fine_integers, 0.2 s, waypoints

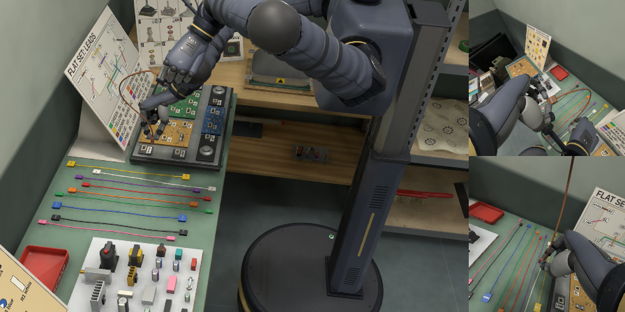R 559 127 953, 4 33 -94, 100 -6 2, 0, tips 15 35 124, 17 53 125, 6 44 65, -9 41 58, -21 41 53. L 508 188 1176, 36 -17 -91, -29 -95 7, 4, tips 19 -32 107, 19 -58 108, 6 -45 63, -10 -43 56, -22 -42 51. Base. Camera 308 1279 1899, 1 -76 -65, -99 -8 7
55936,12737,95315,-21074,-19897,-3801,0,1476,3519,12393,1657,5317,12525,628,4380,6518,-946,4082,5792,-2147,4057,5263,50750,18791,117569,29294,-4157,5947,403,1862,-3241,10699,1922,-5826,10806,638,-4460,6294,-1009,-4330,5565,-2227,-4218,5059,0,0,0

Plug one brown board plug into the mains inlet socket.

55884,8464,94870,-20990,-19831,-3943,0,1592,4603,12058,1763,4298,12125,624,4371,6423,-949,4123,5741,-2124,4068,5208,52728,18344,112884,27835,-7133,5326,14,1848,-3729,10404,2015,-5103,10407,639,-4462,6285,-1039,-4261,5592,-2169,-4178,5060,-1,0,-5
